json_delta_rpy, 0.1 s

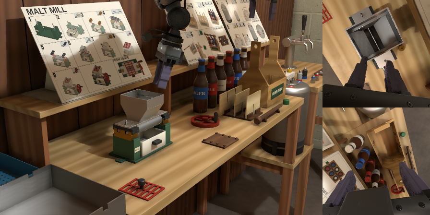R 396 -419 1174, 2 2 -100, -98 22 -2, 94. L 400 335 1019, 18 21 -96, 79 -61 1, 38. Base. Camera -347 1329 1332, 57 -76 -30, -80 -60 0

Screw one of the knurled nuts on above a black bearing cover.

{"left": {"position": {"x": -2.3, "y": -8.7, "z": -2.5}, "rotation": {"roll": -2.2, "pitch": 1.1, "yaw": 6.7}}}
